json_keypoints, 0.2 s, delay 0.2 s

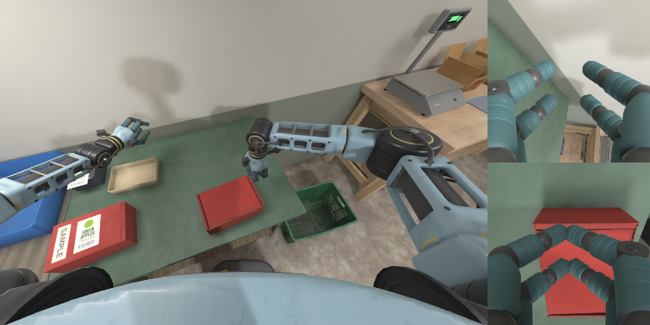R 453 -44 165, 0 0 -100, -91 -41 0, 0, tips 19 -8 128, 19 4 127, -19 6 128, -19 -6 128. L 640 425 235, 93 -19 -32, 26 -27 92, 23, tips 19 20 131, 19 -20 132, -19 -20 131, -19 20 131. Base. Head 0 55. Camera 127 2 711, 57 0 -82, 0 -100 0
{"right": {"points": [453.6, -44.3, 284.6, 462.5, -39.9, 164.6, 444.3, -48.0, 164.6], "thumb": [18.9, -8.0, 128.3], "index": [18.6, 4.3, 127.1], "middle": [-18.6, 5.9, 127.8], "ring": [-18.6, -6.0, 127.8]}, "left": {"points": [529.0, 448.6, 273.3, 646.0, 419.6, 254.7, 634.5, 431.4, 214.7], "thumb": [18.6, 19.9, 131.5], "index": [18.6, -19.6, 131.5], "middle": [-18.6, -19.6, 131.4], "ring": [-18.6, 19.7, 131.1]}, "base": [0.0, 0.0, 0.000], "head": [-0.002, 0.958]}

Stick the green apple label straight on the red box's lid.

{"right": {"points": [453.6, -44.2, 285.1, 468.7, -37.1, 165.1, 438.2, -50.7, 165.1], "thumb": [18.9, -14.8, 131.5], "index": [18.6, 15.0, 131.1], "middle": [-18.6, 15.0, 131.1], "ring": [-18.6, -15.1, 131.1]}, "left": {"points": [463.0, 534.1, 235.9, 582.3, 528.1, 210.2, 564.8, 534.3, 168.2], "thumb": [18.6, 21.3, 131.5], "index": [18.6, -20.1, 131.5], "middle": [-18.6, -20.9, 131.4], "ring": [-18.6, 20.3, 131.1]}, "base": [-0.1, -0.2, 0.000]}
